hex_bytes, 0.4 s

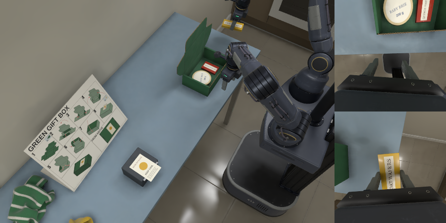R 372 1166 1307, -13 99 5, 34 0 94, 53. L 296 1149 882, 0 100 0, 65 0 76, 67. Base. Camera 1284, 0 85 53, 100 0 0

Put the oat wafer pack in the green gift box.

8805208137F17FB89B94D7FC8017FE8008008006347FC800801
